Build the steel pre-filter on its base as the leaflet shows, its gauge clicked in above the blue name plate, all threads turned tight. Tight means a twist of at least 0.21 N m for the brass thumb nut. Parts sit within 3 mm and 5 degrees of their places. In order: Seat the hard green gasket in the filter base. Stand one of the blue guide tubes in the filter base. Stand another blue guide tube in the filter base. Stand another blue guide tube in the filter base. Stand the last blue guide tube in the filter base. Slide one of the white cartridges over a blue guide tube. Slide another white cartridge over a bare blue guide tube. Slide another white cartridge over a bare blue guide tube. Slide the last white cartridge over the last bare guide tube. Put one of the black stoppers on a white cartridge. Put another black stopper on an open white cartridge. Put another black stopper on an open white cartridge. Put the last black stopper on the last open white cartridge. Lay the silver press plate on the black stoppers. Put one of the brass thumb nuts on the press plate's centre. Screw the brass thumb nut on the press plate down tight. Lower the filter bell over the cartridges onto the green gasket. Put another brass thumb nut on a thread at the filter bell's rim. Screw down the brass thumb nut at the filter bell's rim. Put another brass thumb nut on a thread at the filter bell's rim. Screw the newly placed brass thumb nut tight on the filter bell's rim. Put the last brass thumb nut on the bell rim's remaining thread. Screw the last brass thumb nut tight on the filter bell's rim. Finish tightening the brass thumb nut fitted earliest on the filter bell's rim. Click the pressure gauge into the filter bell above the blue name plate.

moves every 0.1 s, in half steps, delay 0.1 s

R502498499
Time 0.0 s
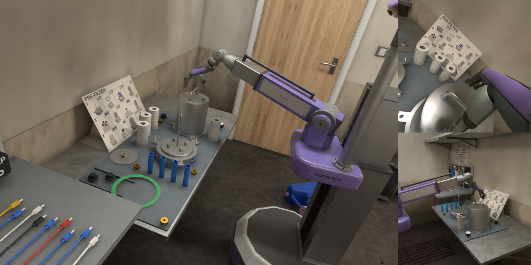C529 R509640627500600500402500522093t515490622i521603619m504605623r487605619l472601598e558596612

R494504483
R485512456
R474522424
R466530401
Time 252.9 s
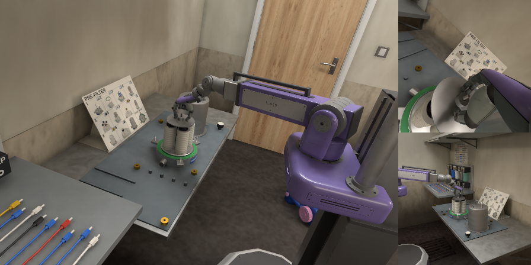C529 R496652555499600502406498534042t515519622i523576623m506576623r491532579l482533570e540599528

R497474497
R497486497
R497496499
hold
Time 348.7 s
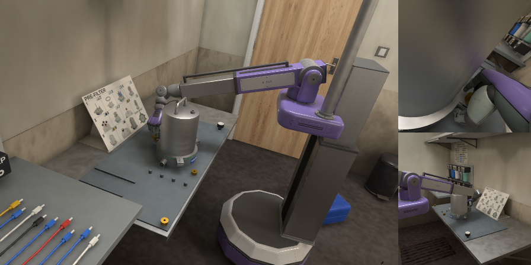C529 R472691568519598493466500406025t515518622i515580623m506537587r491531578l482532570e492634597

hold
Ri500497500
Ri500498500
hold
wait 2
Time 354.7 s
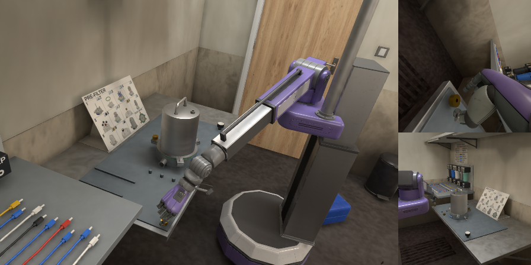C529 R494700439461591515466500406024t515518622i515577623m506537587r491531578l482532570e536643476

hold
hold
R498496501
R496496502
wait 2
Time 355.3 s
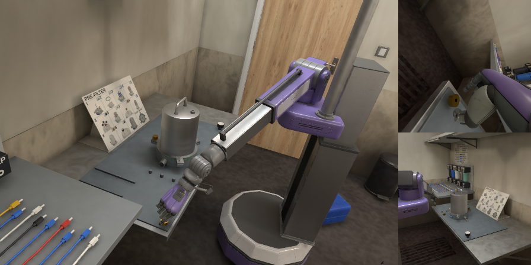C529 R493700439461591515466500406024t515518622i515577623m506537587r491531578l482532570e536643476

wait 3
R503512503
R505524502
R505528502
R503524501
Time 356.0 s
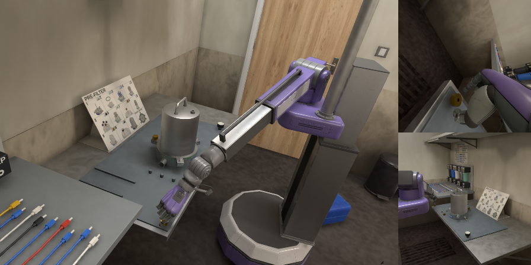C529 R493702439461591515466500406024t515518622i515577623m506537587r491531578l482532570e536645476

R501514502
hold
hold
Rt501502500i500502500
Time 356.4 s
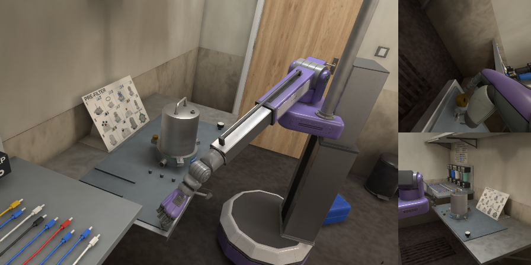C529 R494706439461591515466500406024t515518622i515577623m506537587r491531578l482532570e536648476

Rt501506500i500499500
Rt501509500i500495500
Rt500511500i500494500
Rt500509500i500494500
R501498502t500498500i500493500
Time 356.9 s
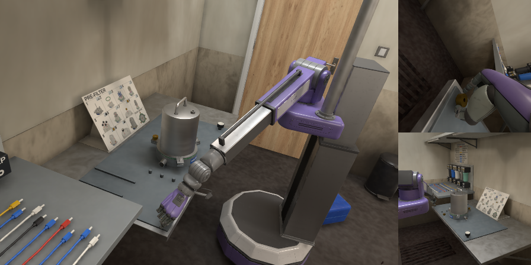C529 R494705439461591515466500406014t515526622i515573623m506537587r491531578l482532570e536648476

Rt500495500i501491499
Rt500504498i501492499m500499499r500500499
Rt501514496i502487498m500498496r500499496l501499497
Rt502521494i502483496l502499496
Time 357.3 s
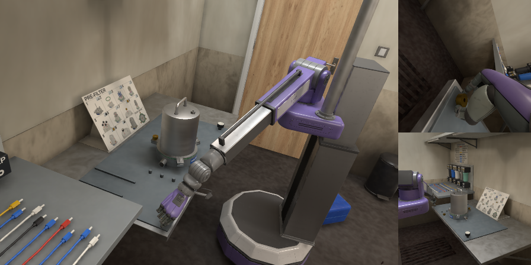C529 R494706439461591515466500406011t515525622i516566623m506537587r491531578l482532570e536648476

Ri502481495m500498496r500499496
Rm500498496r500499496l502500496
Ri503481495m500498496r500499496l501499496
Rt501519494m500499496r500499496l501499496
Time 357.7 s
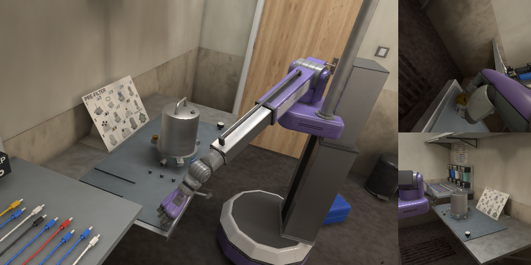C529 R494706439461591515466500406006t516528622i515565623m506534581r492530574l483531565e536648476

Rm500499496r500499496l501499496
R502494504m500499496r500499496l501500497
R502478510498502501500m500499496r500499496l501500497
R503458521498508501500m500499496r500499496
R503448551500518500500
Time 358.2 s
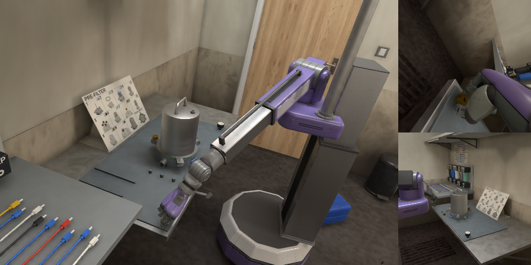C529 R494704440461591514466500406006t515528622i515565623m507532576r492529569l484530559e536647477

R506450583502530499500m500500497r500500496l500501499
R508454606500538500500
R509458619500544500500m500500497l500501499
R508460626500546500500
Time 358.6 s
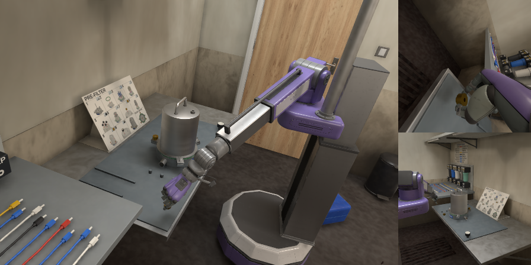C529 R495695454464591521450500413005t515528622i515565623m507532573r492528566l483531557e541639486

R507462628503548501500
R507464628503548501500m500501499r500501498
R507464628502548499500
R509462627502546499500
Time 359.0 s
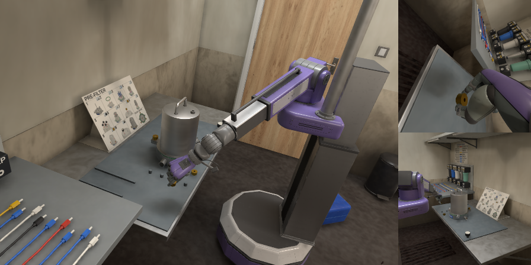C529 R497688479472591531425500433006t515528622i515565623m507532571r492528565l483531556e547632501

R508462630502546499500
R507466628503546501500
R506470626503546501500
R505482609502542499500
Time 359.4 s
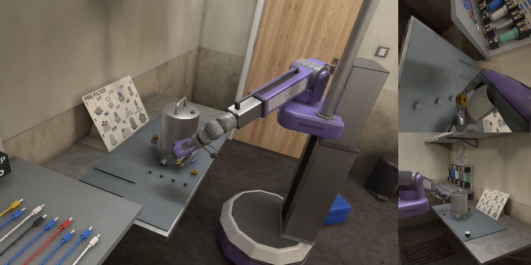C529 R499681504484591537409500459006t515528622i515565623m507533570r492529564l483531556e550625515

R505496585502532499500
R504514553502520499500
R503524527
R500518509
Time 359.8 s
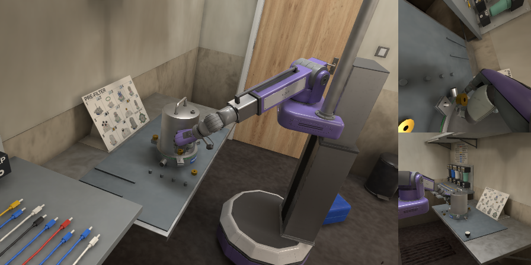C529 R500679521492591540402500480006t515528622i515565623m507533570r492529564l483531556e550624524

hold
hold
R503498501
hold
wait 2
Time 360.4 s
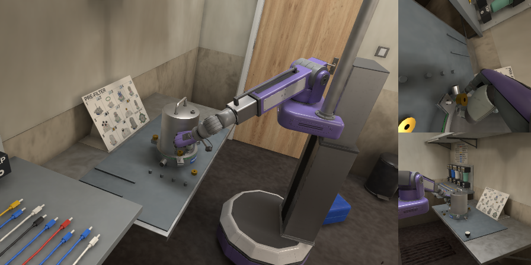C529 R500683523493591541402501482006t515528622i515565623m507533570r492529564l483531556e550626524

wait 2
R503500503
R508504503
R510506502
R510506502
R507506501
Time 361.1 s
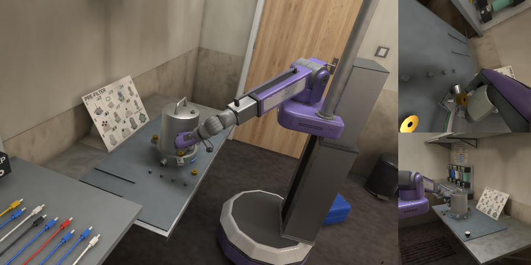C529 R501684523493591541402501482006t515528622i515565623m507533570r492529564l483531556e551627524

R504508500
R503510501
R501510502
R501510502
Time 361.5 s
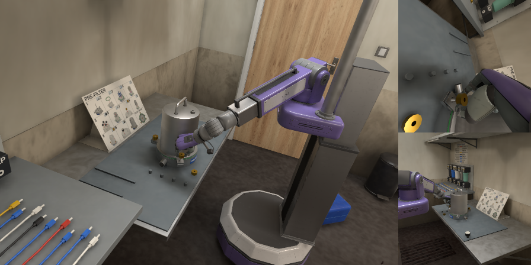C529 R502686523493591541402501482006t515528622i515565623m507533570r492529564l483531556e552629524

R501510502
R501510502
R501510502
R501508502
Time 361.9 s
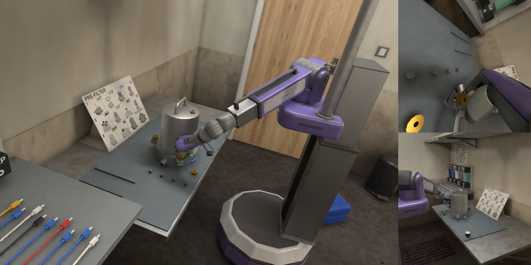C529 R502688523493591541402501482006t515528622i515565623m507533570r492529564l483531556e551631524

R501508502
R501506502
hold
hold
R501498502
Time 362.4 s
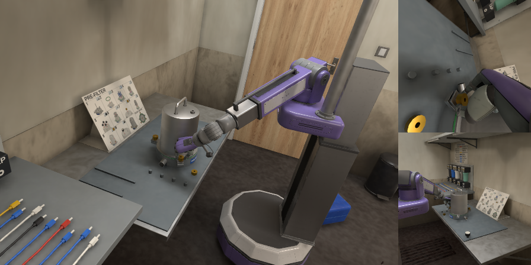C529 R502690523493591541402501482006t515528622i515566623m507533570r492529564l483531556e551632524

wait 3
Rt501512496i502488497
Rt500503499i500497499r500500499
Rt500499500i500501500r500500501
Rr499500500
Rt500499500r500500499
Rt500499500i500501500r500500499
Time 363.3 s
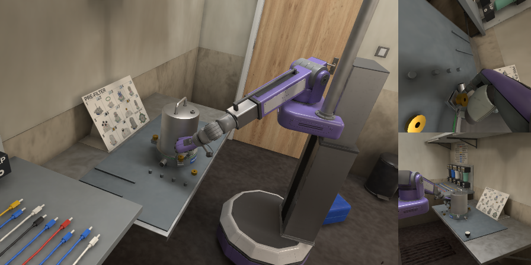C529 R502690523493591541402501482009t515526622i515568623m507533570r492529565l483531556e551632524

Rt500496500i500503500
Rt500492500i500509500m500500505r500500503l500500505
Rt500492500i500509500m500501506r499501507
Ri500506500m500502511r499501505l499500509
Rm500501505r499500503l499500505
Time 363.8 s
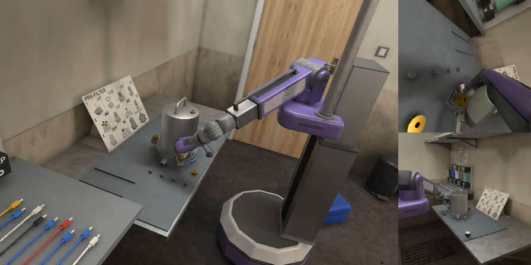C529 R502690523493591541402501482021t515519622i515576623m507533575r492529570l483531560e551632524

Rm500500507r500501503l500500506
Rm500501505r500501503l501500505
Rr500501503
Rm499501503r500501503l500501502
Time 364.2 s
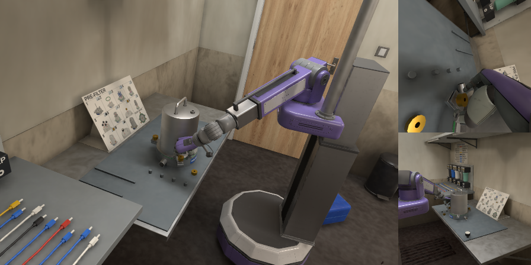C529 R502690523493591541402501482023t515517622i515577623m507534584r492531575l482531567e551632524

Rm499501502r500501503l500501502
Rm500501502l500501502
Rl500501502
R502482499498504501500m500501501l500501502
R501460497498508501500
R502454486491524500500
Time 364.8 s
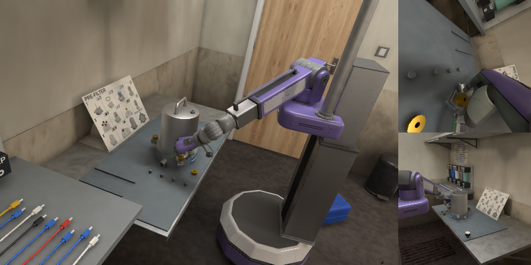C529 R502689523493591541402501483024t515517622i515577623m507536586r492532578l482532570e551632524

R503464472482546499500
R504478465472566502500
R505488467466574507500
R505494476459574512500
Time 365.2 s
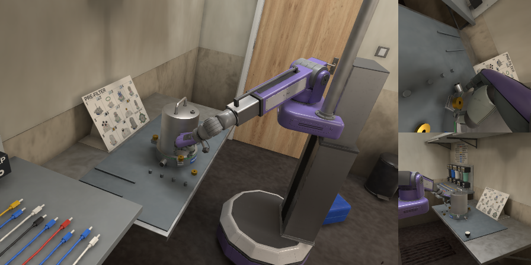C529 R503682518503595531401500510024t515517622i515577623m506536587r492532579l482532571e549625517

R504496489457572517500
R498496505460572522500
R492496521462574528500
R488506527470566527500
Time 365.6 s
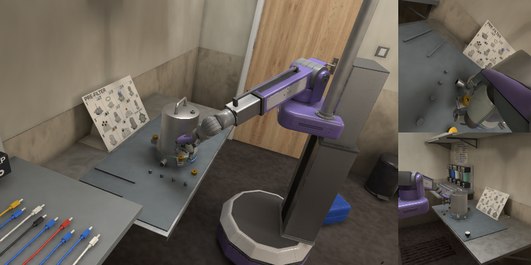C529 R503681514500600501418500557024t515517622i515577623m506536587r492532579l482532571e547623515

R488520527479554522500
R491532519491534513500
R494540511
R500532504
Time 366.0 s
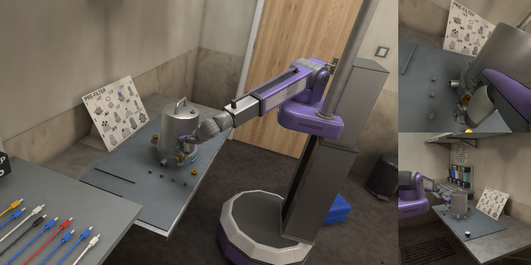C529 R500685518483598489445500583024t515517622i515577623m506536587r492532579l482532571e546628517

R501516502
hold
hold
R507498506
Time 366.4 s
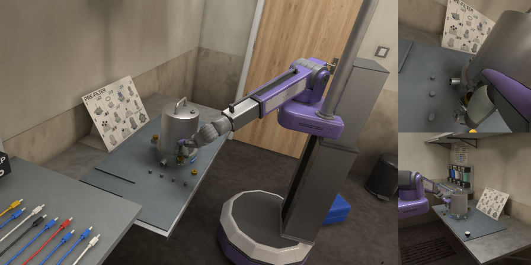C529 R500689519483598489446500584024t515517622i515577623m506536587r492532579l482532571e546632516

R516498510
R523498512
R528498509
R536498508t500501500
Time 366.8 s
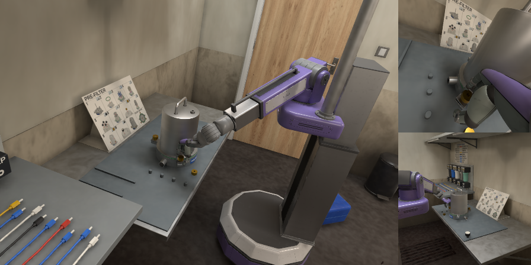C529 R502689520483598489446500584026t515517622i516580623m506536587r492532579l482532571e548632518

R542498505i499495500
R545498488i499491500
R540498471i499489501
R518498468i500488501
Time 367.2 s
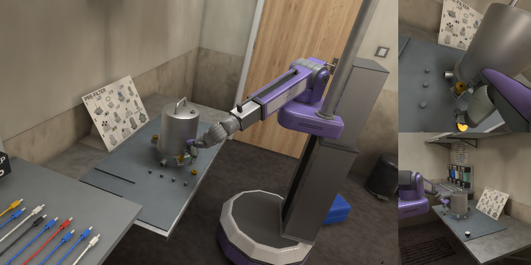C529 R510689520483598489446500584027t515518622i514583622m506536587r492532579l482532571e555631519

R496498477i501490500
R479498487i501500500
R470498492i500504500
R463500497i500505500
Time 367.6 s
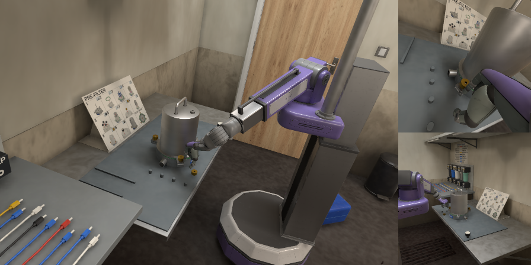C529 R509689515483598489446500584021t515518622i515572623m506536587r492532579l482532571e555631514

R460500503i500506500
R458500519i500509500
R464500532i499512500
R484498533i499514500
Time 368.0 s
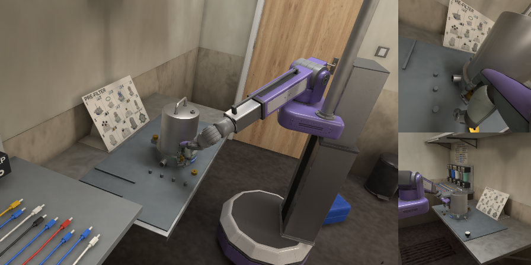C529 R501689516483598489446500584020t515518622i516570623m506536587r492532579l482532571e548632514

R509498525
R524498514i500499500
R529500507i500496500
R534500507
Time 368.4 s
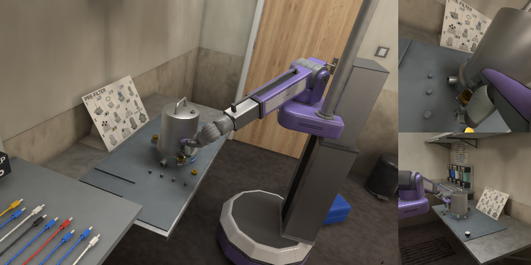C529 R503689520483598489446500584026t515518622i515581623m506536587r492532579l482532571e548632518

R541498503i499494500
R545498488i499491501
R540498471i500489501
R519498469i501488501
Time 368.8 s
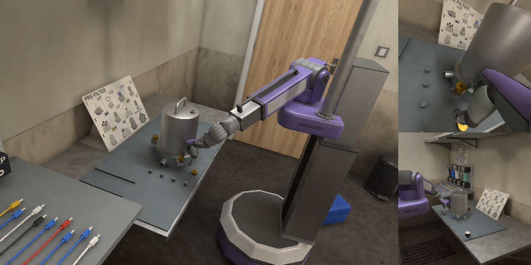C529 R510689520483598489446500584027t515518622i514583623m506536587r492532579l482532571e555631519

R496498477i501490500
R477498488i501500500
R470498492i500504500
R465498496
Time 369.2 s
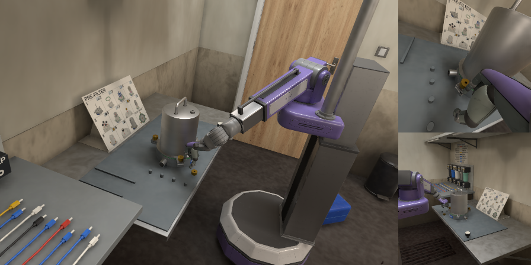C529 R509689515483598489446500584021t515518622i515572623m506536587r492532579l482532571e555632514

R461500502i499507500
R458500519i500509500
R462500532i499512500
R484498533i499514500
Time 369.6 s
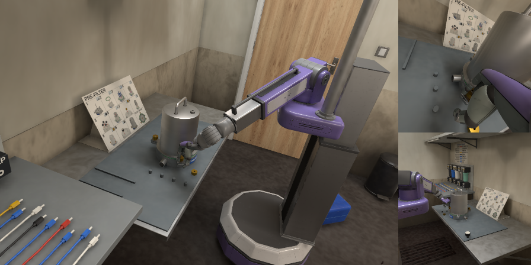C529 R501690516483598489446500584020t515518622i516570623m506536587r492532579l482532571e548632514

R509498525
R524498514i500499500
R529500507i500496500
R534500507
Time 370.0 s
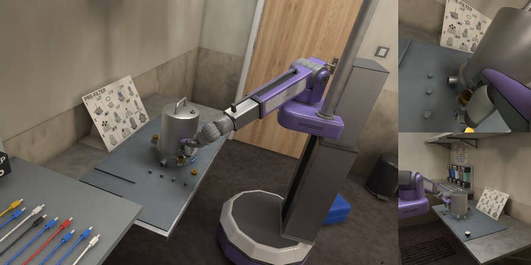C529 R503689520483598489446500584026t515518622i515581623m506536587r492532579l482532571e548632518

R541500503i500494500
R545498488i499491500
R540498471i500489500
R519498469i501488500
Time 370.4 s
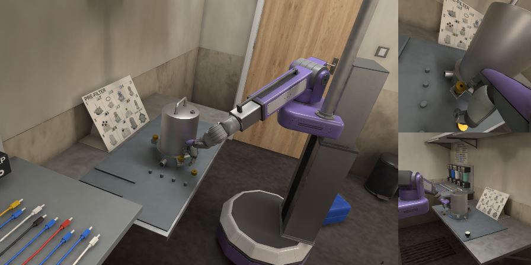C529 R509690521483598489446500584027t515518622i514584622m506536587r492532579l482532571e555632519

R496498477i502490500
R477498488i500500501
R468498492i500503500
R463498497i499504500
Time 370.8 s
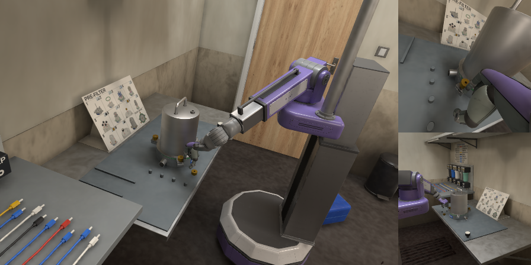C529 R509690515483598489446500584021t515518622i515572623m506536587r492532579l482532571e555632514

R461498502i500507500
R460500518i500510500
R462500532i500513500
R476500530i499514500
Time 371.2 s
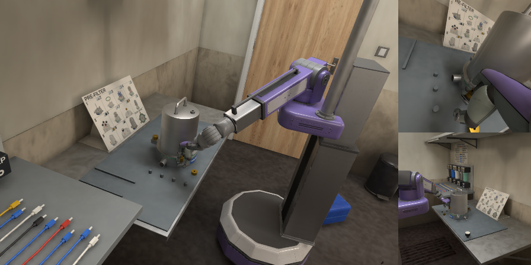C529 R501690516483598489446500584020t515518622i516571623m506536587r492532579l482532571e548632514

R491498515
Ri499499500
Ri500496500
Ri500495500
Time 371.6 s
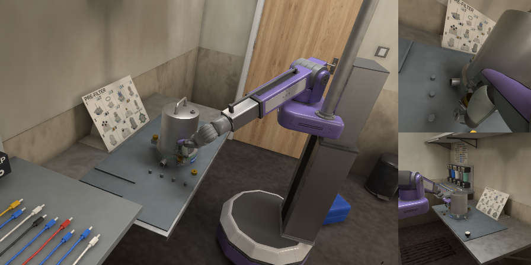C529 R499690519483598489446500584025t515518622i515581623m506536587r492532579l482532571e545632517

R506498504
R514498507
R522498510
R526498508
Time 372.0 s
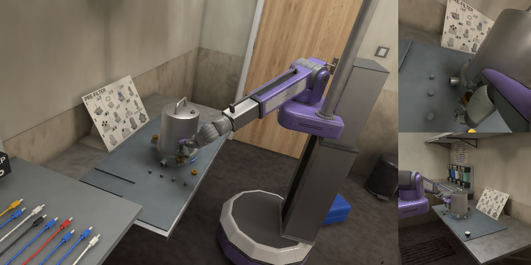C529 R501690519483598489446500584024t515518622i515577623m506536587r492532579l482532571e546632517

R532500508
R539500509
R546498499i499492500
R546498480i499489500
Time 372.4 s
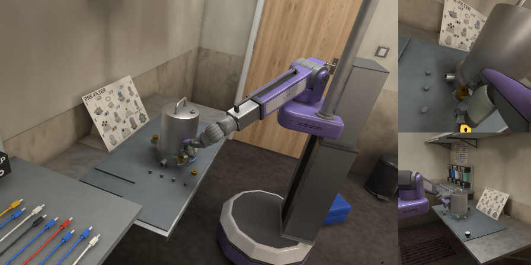C529 R507690521483598489446500584027t515518622i515585623m506536587r492532579l482532571e552632519

R532498468i500488500
R507498471i501488500
R486498482i501498500
R472498491i500503500
